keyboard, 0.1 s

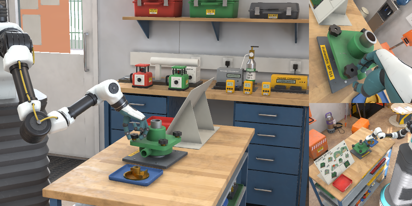R -73 505 1763, 0 100 0, 97 0 24, 30, tips 14 24 124, 24 69 125, 6 70 125, -10 40 66, -21 39 60. Base. Camera 615, 0 20 98, 100 -1 0

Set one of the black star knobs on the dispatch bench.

> a5 w3
